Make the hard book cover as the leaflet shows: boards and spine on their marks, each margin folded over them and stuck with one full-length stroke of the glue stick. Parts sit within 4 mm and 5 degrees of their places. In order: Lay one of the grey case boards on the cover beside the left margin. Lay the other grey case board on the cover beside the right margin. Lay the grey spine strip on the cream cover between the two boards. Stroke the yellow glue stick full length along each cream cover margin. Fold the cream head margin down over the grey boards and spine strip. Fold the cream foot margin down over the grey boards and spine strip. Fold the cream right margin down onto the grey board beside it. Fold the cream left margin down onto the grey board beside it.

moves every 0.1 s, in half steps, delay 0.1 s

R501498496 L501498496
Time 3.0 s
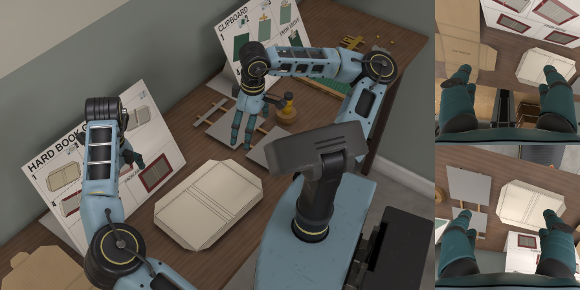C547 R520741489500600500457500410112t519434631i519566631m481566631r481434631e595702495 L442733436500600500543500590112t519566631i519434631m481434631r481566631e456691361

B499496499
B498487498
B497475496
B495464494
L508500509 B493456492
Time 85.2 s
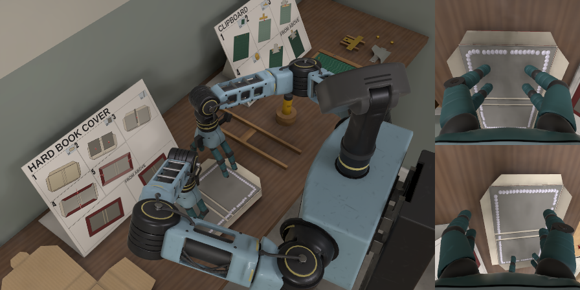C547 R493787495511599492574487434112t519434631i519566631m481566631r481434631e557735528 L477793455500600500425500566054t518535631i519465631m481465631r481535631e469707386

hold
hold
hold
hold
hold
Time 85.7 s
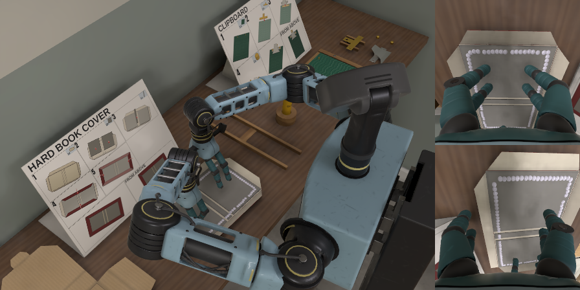C547 R491791493509599492574487434112t519434631i519566631m481566631r481434631e557736527 L477793455500600500425500566054t518535631i519465631m481465631r481535631e469707386

hold
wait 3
R502508501 L502514499
R502518501 L502526501
R504526501 L502532501
R504528501 L502528501
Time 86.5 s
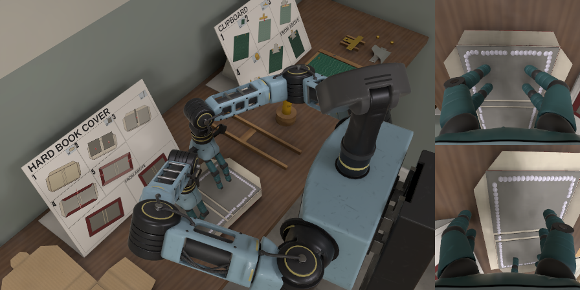C547 R491793493509599492574487434112t519434631i519566631m481566631r481434631e557737527 L477797456500600500425500566054t518535631i519465631m481465631r481535631e469708387

R504522499
R505514495 L501508498
R510506492
R514502487
R516498486 Lm500499500
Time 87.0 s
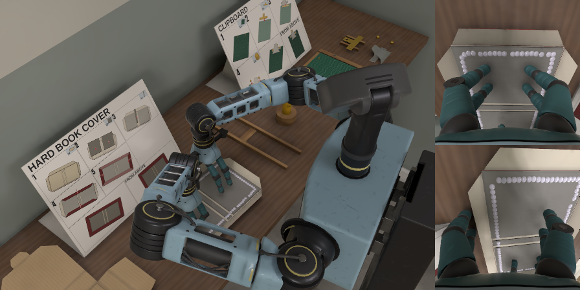C547 R493796492509599492574488434112t519434631i519566631m481566631r481434631e558738527 L477798456500600500425500566054t518535631i519465631m481465631r481535631e469709387

R519494483
R519490483r500501501
R519486483t500504502i500495502m500495502r500505502 Lt501501500i500501500r500501500
R519488483t500510504i500488504m500487504r500514505
R522490481t500515505i500480505m500480505r500522506
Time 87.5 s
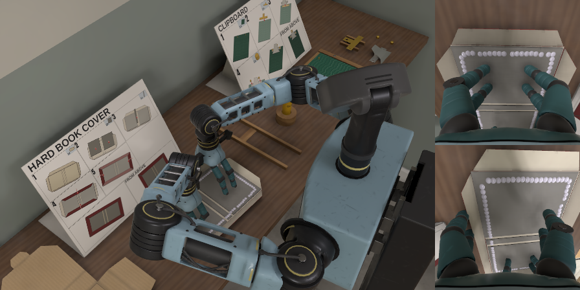C547 R496794489508599492574489433112t519433631i519562633m481562633r481433630e560738528 L477798456500600500425500567054t519535631i519464631m481465631r481534631e469709387

R522496479r500519505
R522502481t500506502i500493501m500493501r500510503
R520508481t500499499i500503498m500503498r500501500 Lr500502500
R517512482t500497499i500507498m500507498r500499500 L501506498500500500500
R517516484t500497498i500508497m500508497r500498499 Lt500501501i500501501
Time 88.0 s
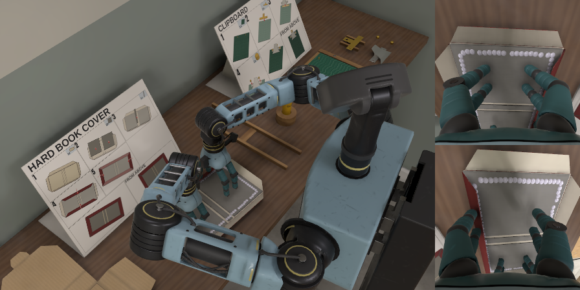C547 R500795486509599492574488433095t519440633i519551635m481551635r481440633e561739529 L478798456500600500425500567054t519535631i519464631m481464631r481534631e469709387

R514518485t500497499i500510498m500510498r500499500
Ri500509498m500509498r500499500 Lt499501501i500502501
Rt500498500 Lt499502500r500500501
Rt500499500i500506498m500506498r500499500 Lr500499500
Ri500504499 Lr500499500
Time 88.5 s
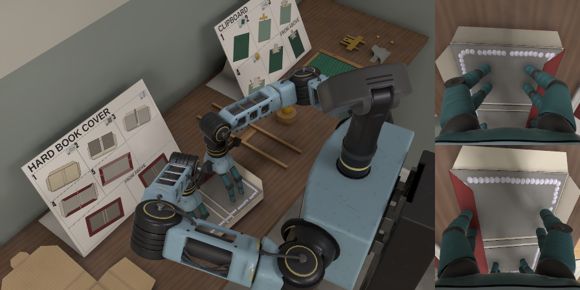C547 R501796484508599492574489433111t519435631i519562632m481562632r481434631e562739529 L478798456500600500425500566054t518535631i519465631m481464631r481536631e470709388

hold
hold
R501488498
R505474495500500500500
R520466481506500508500 Li500502500
R540466461514502516500t500499500i500501500m500501500r500500499 Lt501500500r500498500
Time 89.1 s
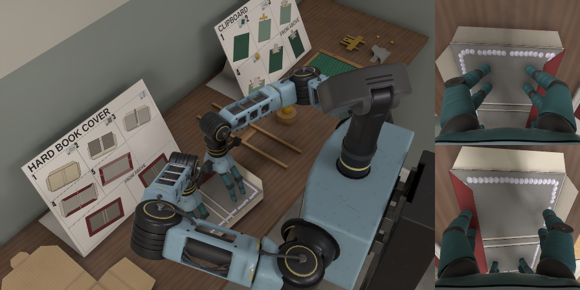C547 R502794484508599493574489433112t519435631i519565632m481565631r481434631e562739529 L477798456500600500425500566055t518536631i519465631m481464631r481536631e470709388

R562480440522502525500
R573498431526504528500m500501500r500499500
R557520443521502522500
R534532466511502513500 L501508496500500500500
R514530485
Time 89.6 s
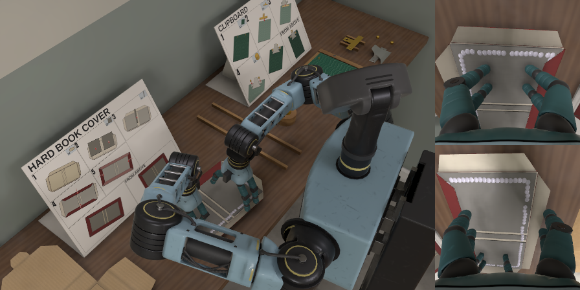C547 R512793474492599508573511432112t519434631i519566632m481566631r481434631e564741529 L478798456500600500425500567055t519536631i519465631m481465631r481535631e470709388

R503522497 Lt499500500
R495510505 Lm500501500
R489504509
R484498514 Lt500499500
R481492516
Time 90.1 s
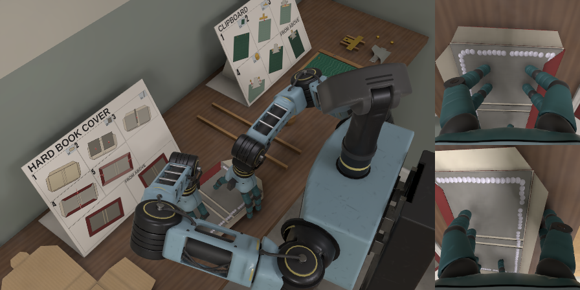C547 R512796474491599508572512432112t519434631i519567631m481566631r481434631e564741529 L478798456500600500425500567055t518536631i519465631m481465631r481535631e470709388

R481488516i500499500 Lt500499501
R481486516i500497501
R481488517i500496501m500497501 Li500502500r500498501
R481490517m500496502 Lr500499500
R478496519i500495502m500495502 Lt500499500r500501500
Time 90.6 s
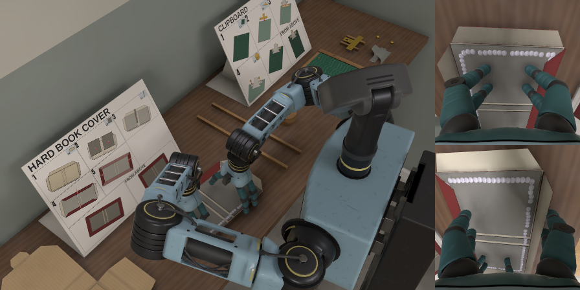C547 R509794477491599508572512432112t519434631i519569630m481569630r481434631e564740530 L478798456499600500425500566054t518535632i519465631m481465631r481534631e470709388

R479500517i500495502m500495502
R481508516i500495502 Lm500500501
R483512516m500495502
R484516514i500495502 Li500501500m500499501
R487518511i500494502m500494502
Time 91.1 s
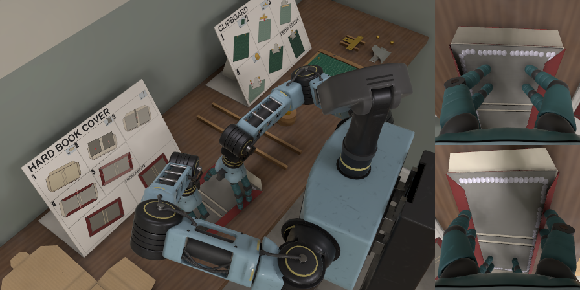C547 R505795480492599508572511432112t519434631i519568630m481568631r481434631e564740530 L477798456500600500425500566054t519535631i519466631m481466631r481535631e470709388

R492514508
Ri500494502
Ri500494502
Rm500494502 Lt500498499i500499500
R498504501
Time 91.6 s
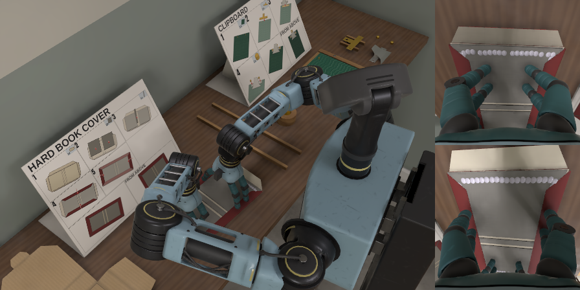C547 R504796481492599507572511432112t519434631i519567631m481567631r481434631e564740530 L477798456500600500425500566053t519535631i519466631m481466631r481535631e470709388

Lm500498500
R499492502t500512500i500487501m500487501r500512500 Lt500501500
R499472502503498503500i500488501m500488501
R505462505503480503500t500511499i500488500m500488500 Li500498500
R515468514502450501500t500510499i500490499m500490499r500509499
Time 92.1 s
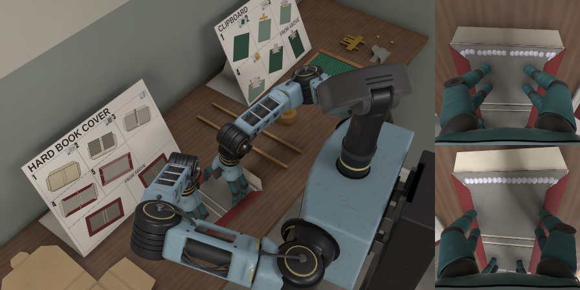C547 R504793482491599508574512434094t519445631i519556632m481555632r481444632e564739530 L477798456500600500425500567052t519534631i519465631m481465631r481535631e469709387

R525482523502422501500t500511499i500490499m500490499r500510499
R529494531500404500500t500512500i500489500m500489500r500510500e554468531 Lt500502501
R530498533500394500500t500506500i500490500m500490500r500511500 Li500498501
R532498536500390500500t500505500i500495500m500495500r500505500 Lr500501501
R532500536500390500500i500496500m500496500r500504500
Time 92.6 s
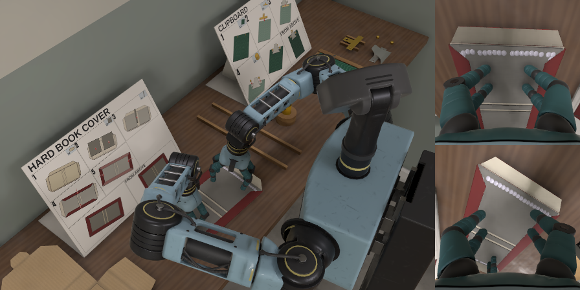C547 R509791488488599501599512491068t519458631i519542631m481542631r481457631e575733536 L477798456500600500425500567053t519534631i519465631m481465631r481535631e470709387

R532500536500390500500i500497500
R530502535502390501500t500507500i500490500m500490500r500509500 Lt500502500
R530502535502392501500t500500501i500499500m500499500r500502500 Lt500502500
R526512528500408500500
R517530519501438498500t500497500 Lt500502500
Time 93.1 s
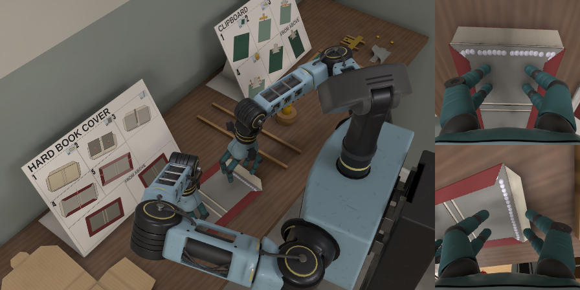C547 R515792495490599493578513561061t519461631i519538631m481538631r481461631e585729539 L477798456500600500425500567054t519536631i519465631m481465631r481535631e470709387

R508538508500464500500 Li500498500r500501500
R502530501 Lt500501500
R497516495 Lt500499500
R491506487 Li500498500
R488500482 Lt500498500r500502500
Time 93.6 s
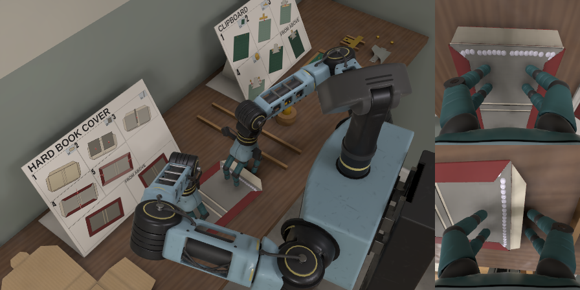C547 R516797495491599491568513572064t519460631i519540631m481540631r481460631e586730538 L477798456500600500425500567055t519536631i519465631m481465631r481535631e469709387

R485496479
R483490481
R483486481 Lt500498500
R484484481 Li500498501
R483488479i500499500e472494496 Lt500497500m500499501
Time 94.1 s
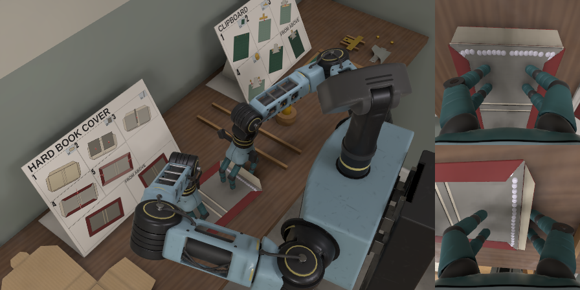C547 R513796492491599491568513572065t519460631i519541631m481541631r481460631e581731538 L477798456500600500425500567055t519536631i519465631m481464631r481535631e470709387

R483492479m500499500e471498494 Lr500502501
R481498478
R483504479501500498500
R484510481502500499500i500498500m500498500 Li500498500
R488512484505500497500 Lt500501500m500499500
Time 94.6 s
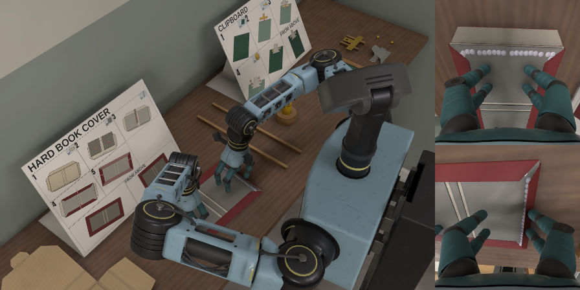C547 R509795488492599491568512572065t519460631i519541631m481541631r481460631e576731536 L477798456500600500426500567052t519534631i519465631m481465631r481535631e469709387

R491512487507500496500
R492512490508500494500i500498500m500497500
R494512492508500492500i500499500 Lt500501500
R496512493508500492500m500496500 Lr500501500
R495514495508500492500m500495500 Lm500499500
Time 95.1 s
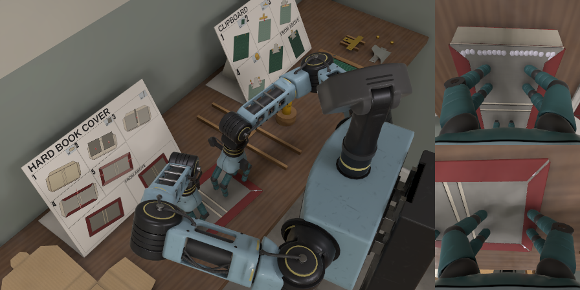C547 R508797487497600497568504573064t519460631i519540631m481543631r481460631e569733534 L477798456500600500425500567053t519535631i519465631m481465631r481536631e469709387

R495514495508500494500i500500501m500494500
R497512495i500499500m500493500
hold
Rm500493500
Li500497500
hold
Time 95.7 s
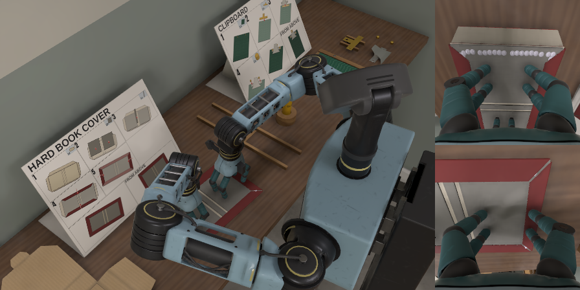C547 R507798486501600501568499573065t519460631i519541631m481541631r481460631e566733533 L477798456500600500425500567054t519535631i519465631m481465631r481536631e470709387

L501504498t500506500i500492500m500494500r500505500
Ri500497501 L501490498t500507500i500491500m500493500r500506500
Rm500493501 L501472498500502500500t500507500i500491500m500492500r500507500
Ri500496501 L497460495502518501500t500503500i500497500m500496500r500505500
Rr500499500 L494458490504536501500t500499500i500501500m500499500r500501500
L490470483504562499500i500503500m500501500r500499500
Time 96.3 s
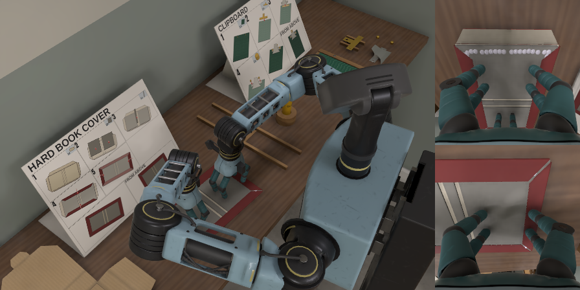C547 R507798486501600501568499573065t519460631i519541631m481540631r481460631e566733533 L477793455500600501431499572068t519541631i519457631m481458631r481542631e469707385

L485484479506580500500i500503500r500498500
Ri500496500 L484494477506594500500
L482500476508598500500m500501500
Ri500495500 L482502476508602500500
L482502474508602500500e495506465
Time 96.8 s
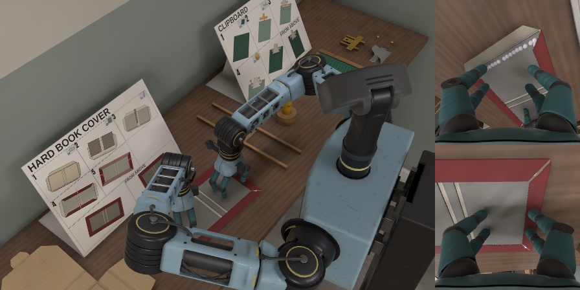C547 R507798486501600501568498573065t519460631i519541631m481540631r481460631e566733533 L474791451502600505487495599064t519540631i519459631m481459631r481540631e467708377

L482502474508602500500
L482500476510602501500
L484502477510600501500
L483504479508592500500
Ri500495500 L488522484506568500500
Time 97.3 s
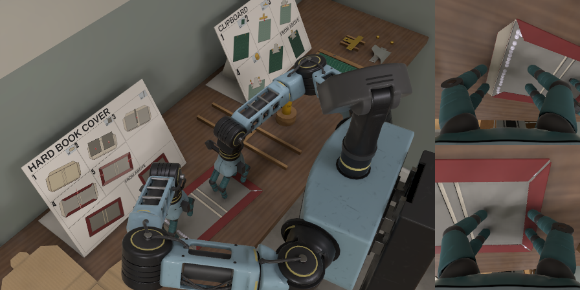C547 R507798486501600501568498573064t519460631i519540631m481540631r481460631e566733533 L470791447507599509554489584064t519540631i519459631m481459631r481540631e467710370

L494538490504540501500
L499536496502520501500
L502524501
L507510506500502500500
L511504511
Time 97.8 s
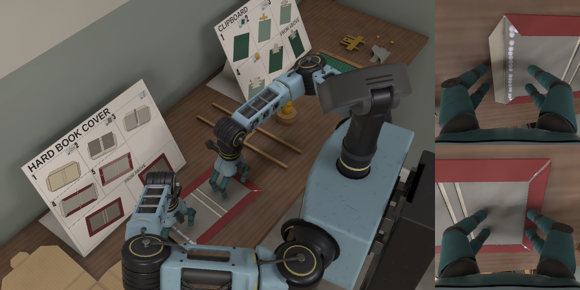C547 R507798486501600501568498573063t519460631i519539631m481540631r481460631e566733533 L470797446508599509568488572064t519540631i519459631m481459631r481540631e466713370

Ri500497500 L516498517
Rr500499501 L518494517
L516490517
L516486517
Ri500498500 L516486517m500501500
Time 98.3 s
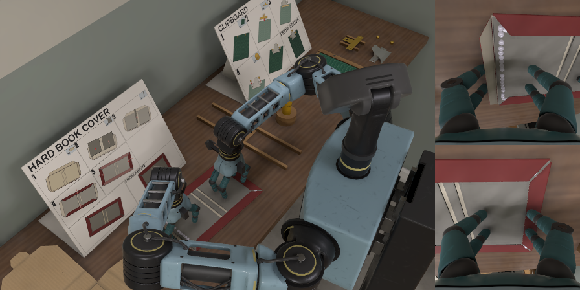C547 R507798486501600501568499573063t519460631i519539631m481540631r481460631e566733533 L473796449508599509568488573065t519540631i519459631m481459631r481540631e467713373

L518490517i500501500
Rr500498500 L518494517
Ri500499500m500493500 L518500517
L516506517i500502500
L516510517m500502500
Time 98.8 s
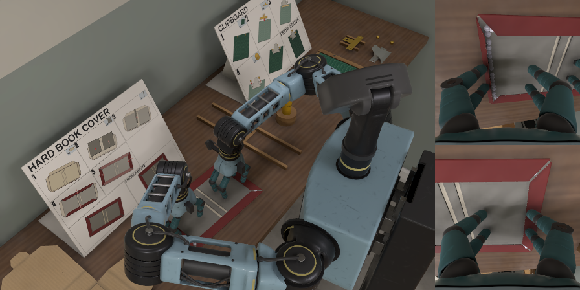C547 R507798486501600501568499573062t519460631i519539631m481540631r481460631e566733533 L476795453508599509568488572065t519540631i519459631m481459631r481540631e467713377

L515514514
Ri500500501r500498500 L513516512
L508512508m500502500
L505508504i500503500m500501500
Ri500501500
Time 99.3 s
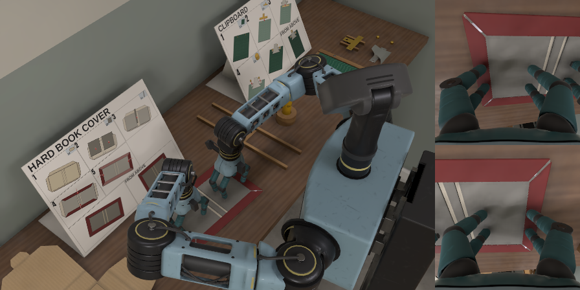C547 R507798486501600501568499573063t519460631i519539631m481540631r481460631e566733533 L478796455508599508568489573066t519540631i519458631m481459631r481540631e467713380

hold
Ri500501500r500497500 Li500505501
Li500506501
R501498498t500492500i500511500m500503501r500488500 L502496501501500498500t500508500i500497501m500494501r500508500
R501478498i500512500m500505501r500486499 L502478501498500501500i500496501m500492501e501482502
R502450501i500514500m500506501 L502450501495500505500i500495501e503466505
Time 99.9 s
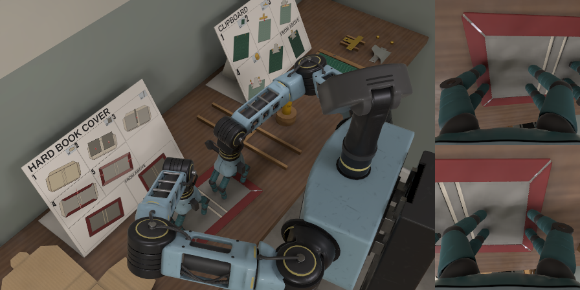C547 R507797486501600501568499573075t519455631i519545631m481541632r481453631e566733533 L478796455507599507568490573073t519545631i519456631m481455632r481545631e468713380

R504418499i500504500m500506500r500498500 L503420497492500508500i500496500m500496500e505446504
R517398505m500505499r500502500 L502400486489500509500
R535388510i500497500r500504501 L495390467489500509500m500500499
R557390520 L484390444492500508500
R581396531 L475396416
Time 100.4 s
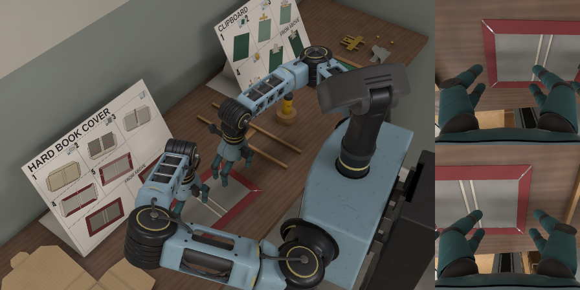C547 R511778488499600500568500573081t519452631i519549631m481548631r481451631e571725536 L477777451501600502568498573079t519548631i519452632m481452631r481548631e468701377

R598402537 L470404398
R609408541 L469412388
R602420537 L471424396
R585434530 L476438413
R560454523 L482456439
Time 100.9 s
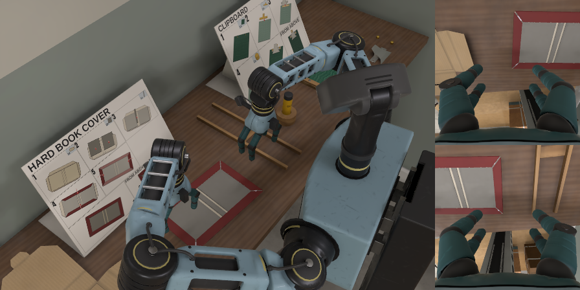C547 R531760495498600500568501573080t519452631i519548631m481548631r481452631e592717540 L471760432500600502568499573080t519548631i519452632m481452631r481548631e470696355

R534474513 L489476464496500499500
hold
hold
hold
hold
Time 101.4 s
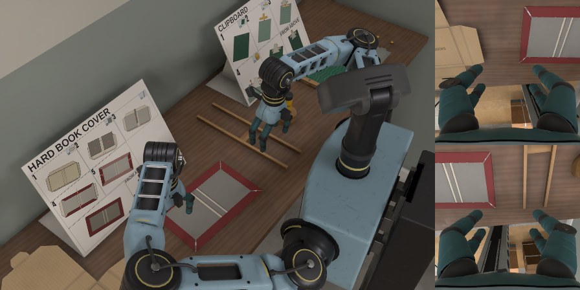C547 R535757497500600500568500573080t519452631i519548631m481548631r481452631e596716540 L470757428500600500568500573080t519548631i519452632m481452631r481548631e471695351

hold
hold
hold
hold
hold
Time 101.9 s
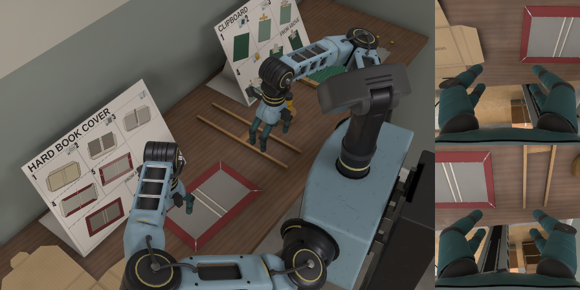C547 R535757497500600500568500573080t519452631i519548631m481548631r481452631e596716540 L470757428500600500568500573080t519548631i519452632m481452631r481548631e471695351

hold
hold
hold
hold
hold
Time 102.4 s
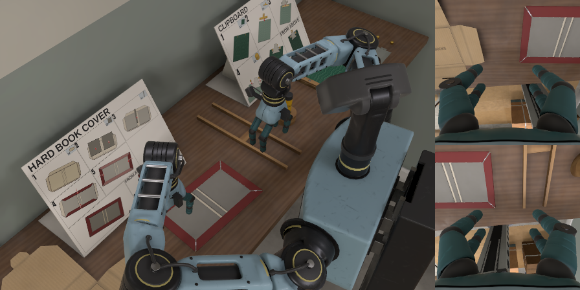C547 R535757497500600500568500573080t519452631i519548631m481548631r481452631e596716540 L470757428500600500568500573080t519548631i519452632m481452631r481548631e471695351

done
